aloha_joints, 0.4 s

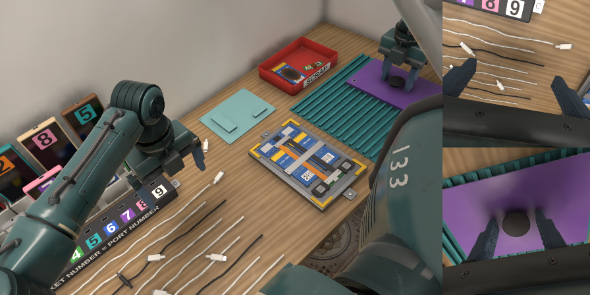R joints 62 84 -84 101 -97 69 -72, 369 -465 29, 0 0 -100, -100 0 0, 54. L joints 80 37 -83 101 82 -93 63, 459 144 128, 0 0 -100, 0 -100 0, 110. Torso joints 396. Base. Camera 64 247 655, 57 -32 -76, -63 -76 -16
[1.394, 0.654, -1.440, 1.765, 1.437, -1.619, 1.099, 1.00, 1.085, 1.468, -1.466, 1.768, -1.696, 1.207, -1.255, 0.49, 0.396, 0.000, 0.000, 0.000]

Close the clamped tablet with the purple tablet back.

[1.394, 0.654, -1.440, 1.765, 1.437, -1.619, 1.099, 1.00, 1.085, 1.467, -1.465, 1.769, -1.696, 1.209, -1.253, 0.08, 0.396, 0.000, 0.000, 0.000]
